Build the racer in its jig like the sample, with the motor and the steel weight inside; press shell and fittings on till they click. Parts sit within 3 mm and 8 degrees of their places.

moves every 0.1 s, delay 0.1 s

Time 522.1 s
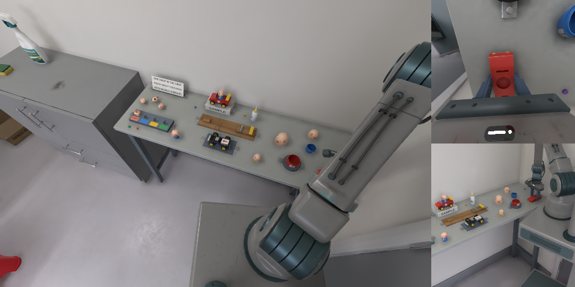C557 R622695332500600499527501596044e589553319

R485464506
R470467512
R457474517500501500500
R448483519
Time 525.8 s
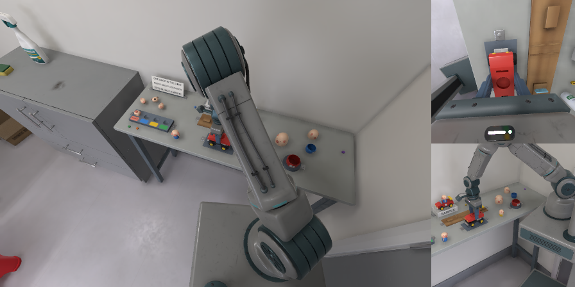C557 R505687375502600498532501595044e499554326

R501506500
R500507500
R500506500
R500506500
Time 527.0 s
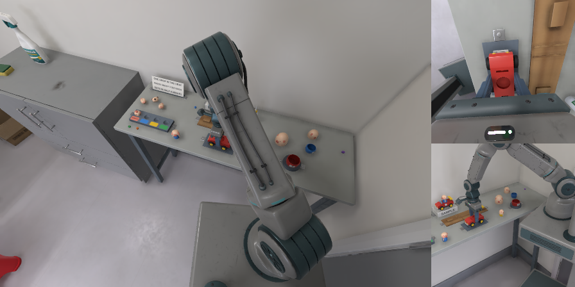C557 R505691375502600498532501595045e499558330

R501511500
R500507500
R500503499
R500499499
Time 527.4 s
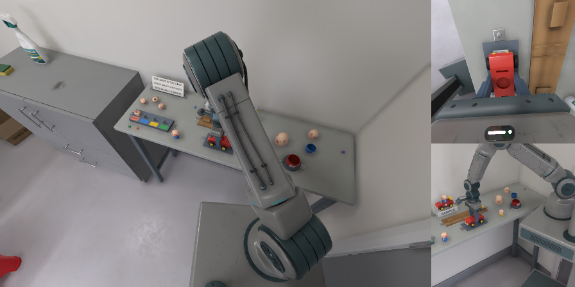C557 R505691375502600498532501595044e499557329

R500497500
R501496500
hold
hold
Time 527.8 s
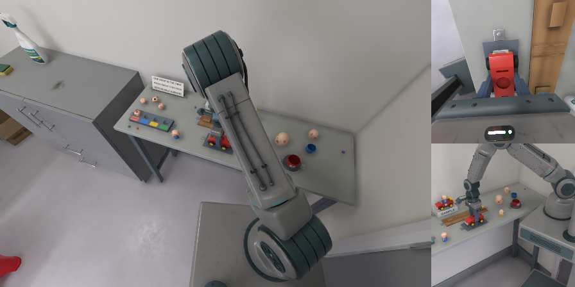C557 R505690375502600498532501595044e499557328

hold
R500501500
R500503500500500500513
hold
hold
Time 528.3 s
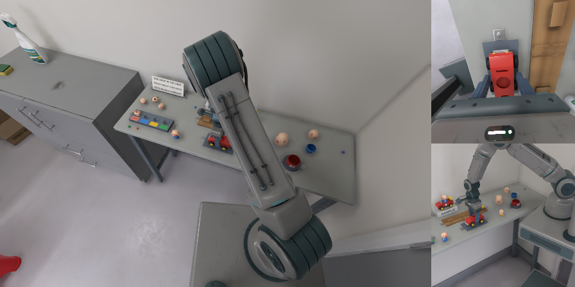C557 R505691375502600498532501595057e499557328

hold
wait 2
R500489500
R502478500
R513478505500500501500
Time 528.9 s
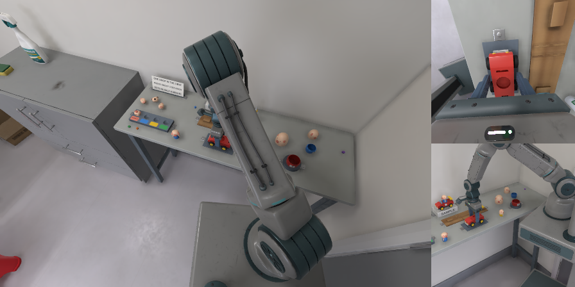C557 R505688375502600498532501595057e499554326

R527487510501500503505
R541496517502501506500
R547498518502500508500
R549499519503500509500
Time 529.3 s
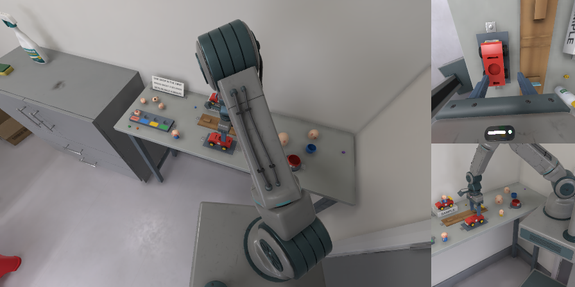C557 R514683378498600499532501595062e508552329

R548500520503500510500
R548501519503500509500
R546503518503500509500
R535508514502500507500
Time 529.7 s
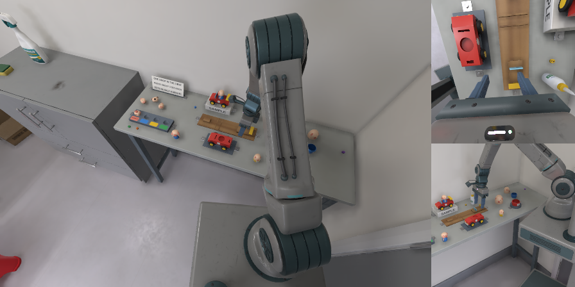C557 R532683386485599503532502595062e530552336

R524513510502500505500
R511510505
hold
R500500500
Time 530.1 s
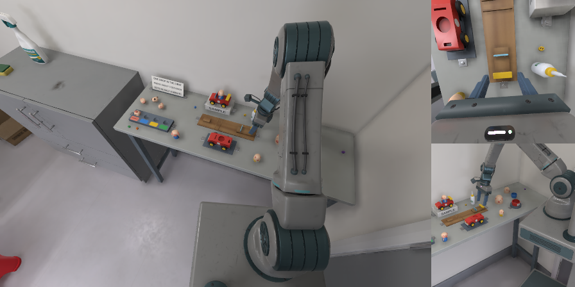C557 R543687391477597505532502595062e542556340

hold
hold
R498505499
R497510498
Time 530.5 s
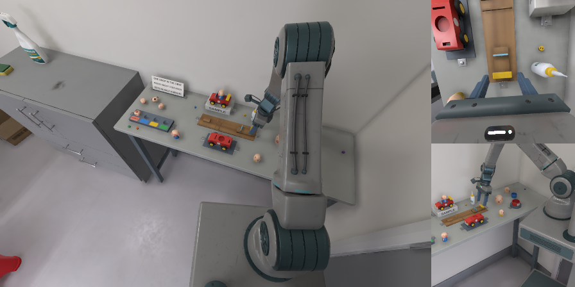C557 R543687391478597506532502595062e542556340

R498513498
R499512499
R500510499
R500508500
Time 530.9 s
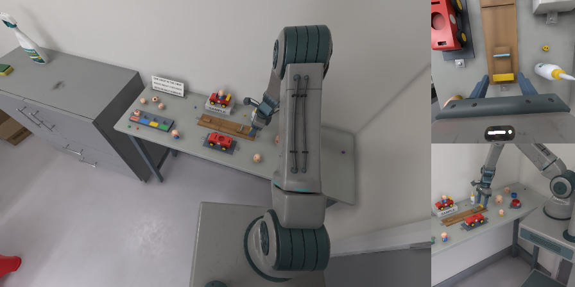C557 R542692390478597505532502595062e543559342

R500505500
hold
R500501500
R500500500500499501460
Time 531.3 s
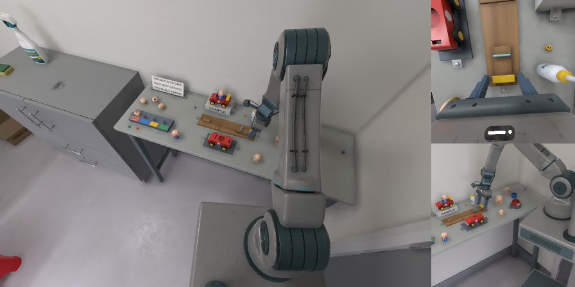C557 R542694390478597506532502595062e544560343

R500500500500499501460
R500500500500500500460
R500500500500500500490
R500500500500500500490
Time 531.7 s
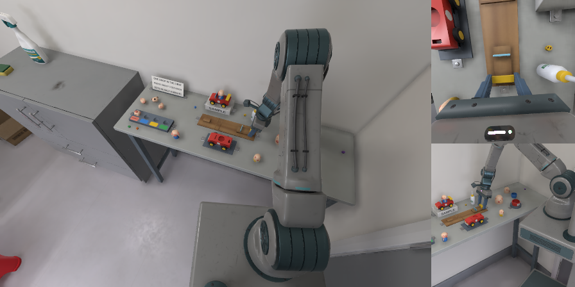C557 R542694390477597506531502595047e544560343

R500500500500500500490
hold
R500500500
hold
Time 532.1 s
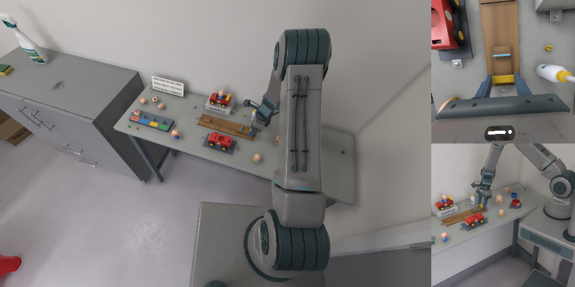C557 R542694390477597506531502595047e544561343

hold
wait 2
R500492500
R499483499
R494471496
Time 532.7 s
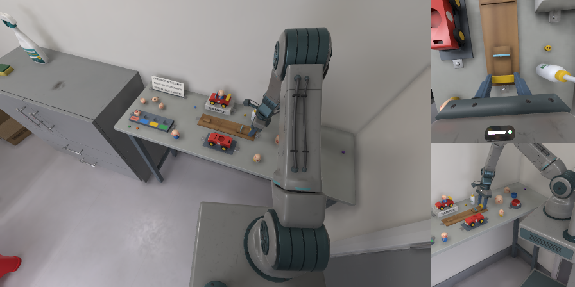C557 R542691390477597506531502595047e543558342

R486465490
R472468481
R459478472
R452490467
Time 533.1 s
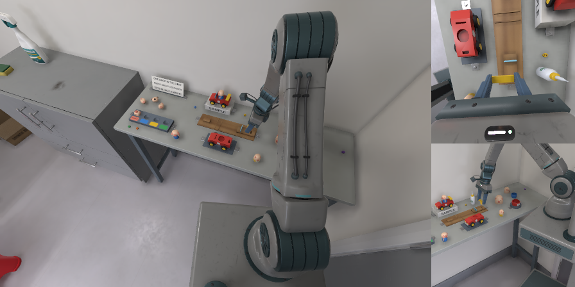C557 R532679384477597506531502595047e537547333

R451498467
R460506472
R471509480500501501500
R485508490
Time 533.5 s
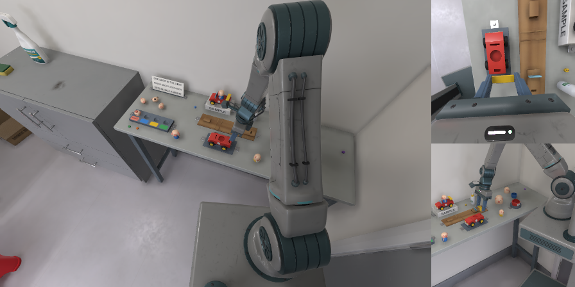C557 R518680373478597506531502595047e531544329

hold
hold
hold
R499502499
R497503499500499499500
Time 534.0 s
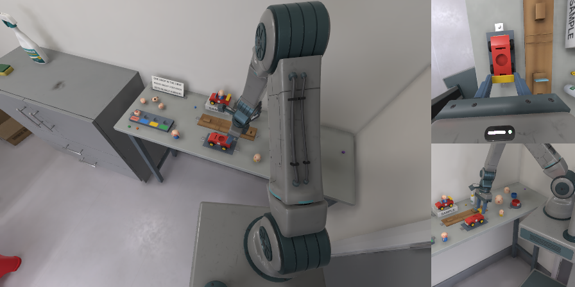C557 R515681371477597506532502595047e530544329

R498504499
R499504500
R500506500
R500506501
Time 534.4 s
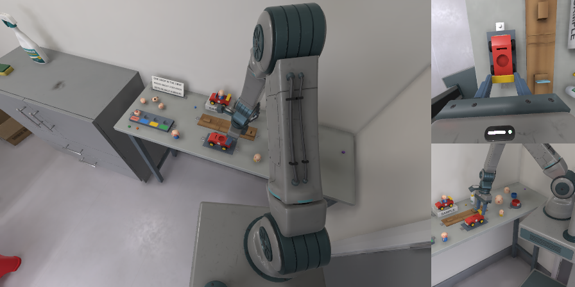C557 R514683371478597506531502595047e530545330

R500506500
R500505500
R500504500
hold
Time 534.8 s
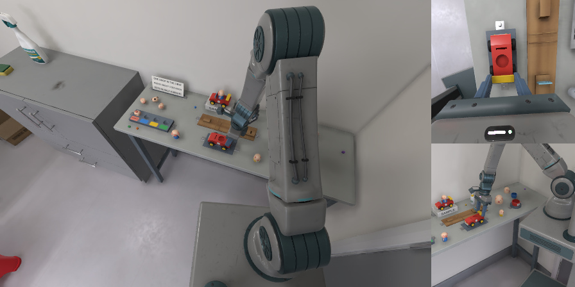C557 R514685371477597506531502595047e530547332

hold
R500504500
R500507500
R499509500
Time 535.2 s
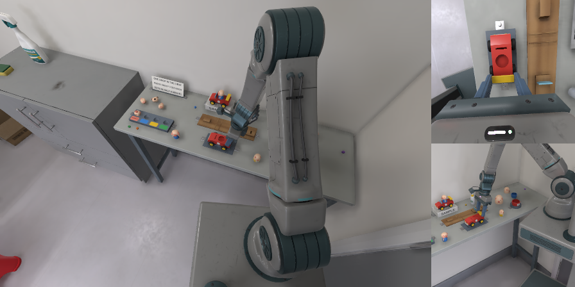C557 R514685372477597506531502595047e531547332

R499510500
R499511500
hold
R499507500
R500503500
R500500500
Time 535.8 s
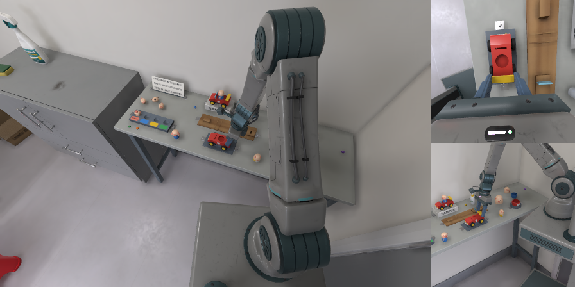C557 R514685372477597506531502595047e531547332

R500497500
hold
R500497500
hold
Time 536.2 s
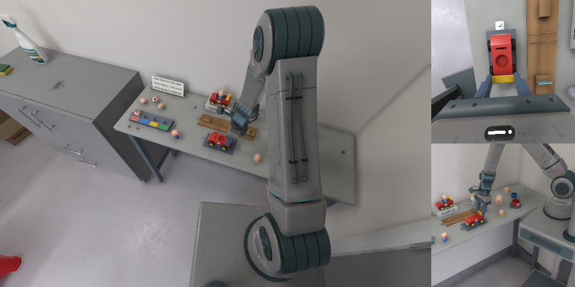C557 R514684371478597506531502595047e530546331

hold
hold
R500502500
R500504500500500500512
hold
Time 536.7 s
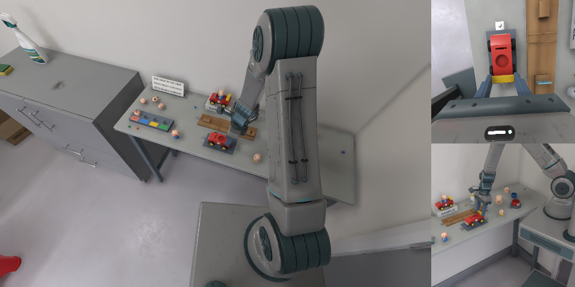C557 R514684371478597506531502595047e530546331

hold
hold
hold
hold
R500490500
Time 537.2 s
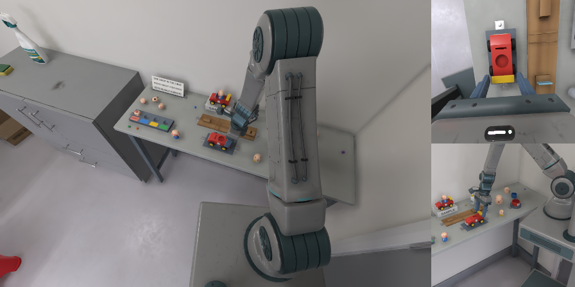C557 R514685371478597506531502595059e530547332

R500482502501501501500
R495481511501507501500
R491489521501514502463
R488495530501524503500
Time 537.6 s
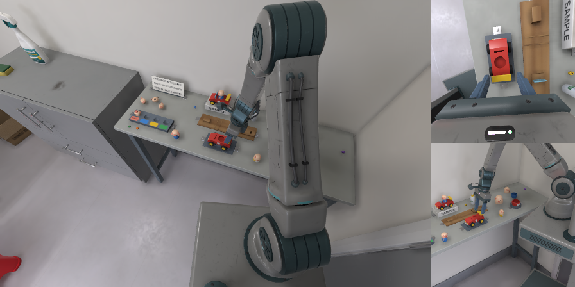C557 R512679375477597509540501592051e527544328

R491498532502532503500
R497498532503537503500
R502499531504538503500
R512500527504538503500
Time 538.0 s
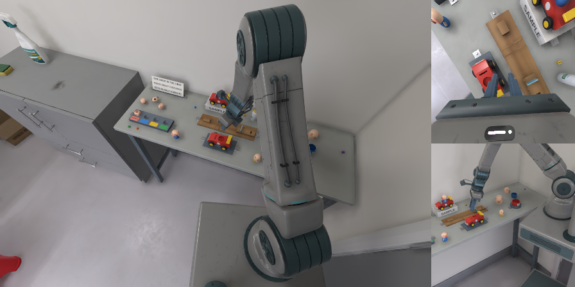C557 R511679388481596522577501563022e522546329

R522501521504537502500
R529502514505537502500
R531504508505537501500
R532508505505538500500
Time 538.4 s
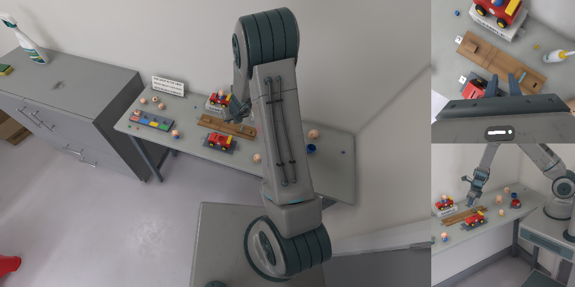C557 R519680394491594533597501523022e521547330

R530512502504536499500
R524518501504532499500
R516520500503524500500
R507514501502514500500
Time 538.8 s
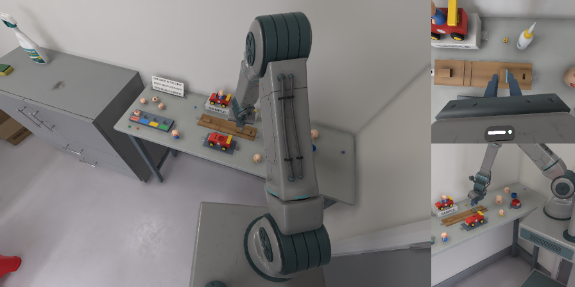C557 R530686395511592538596500473022e529552336

Re505505505
hold
hold
hold
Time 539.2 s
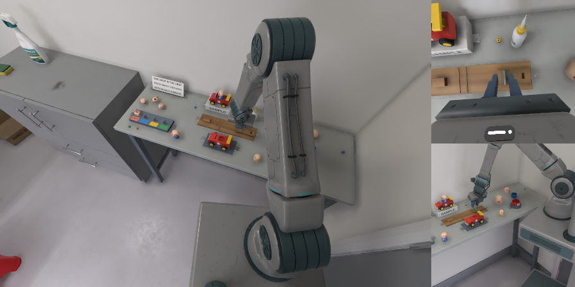C557 R530688395513592538595500468022e531553337

R501506499
R502511498
R502514498
R500511500
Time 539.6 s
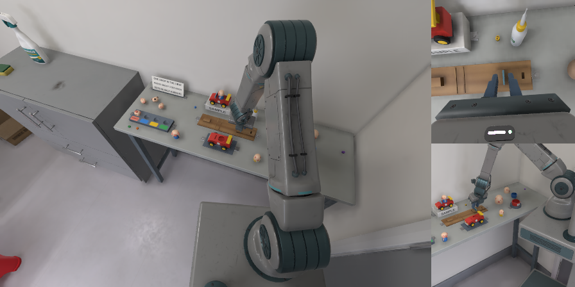C557 R531691395513592538595499468022e533555339

R499509500
R500508500
R501505500
hold
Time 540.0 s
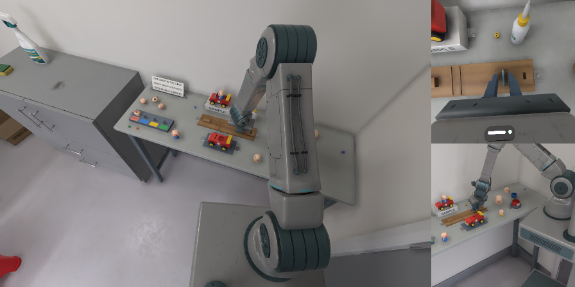C557 R531694395513592538595499469022e535558341

R500500500
R500500500500501500478
hold
R500500500
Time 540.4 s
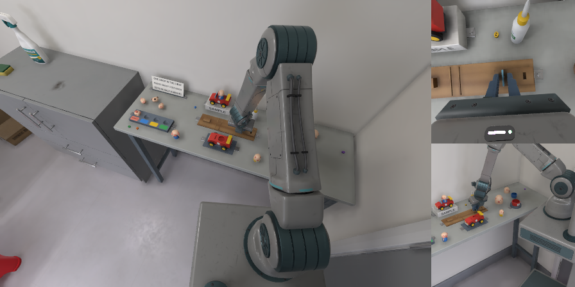C557 R531694395513592538595500468004e535558341

hold
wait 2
R500492500
R499484499
R495473497
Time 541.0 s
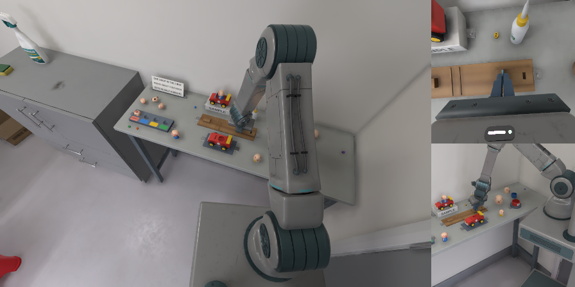C557 R531693395513592538595500468003e534558341

R489469494e478476478
R477471488e475476475
R465477481e477480477
R457486476e478486482
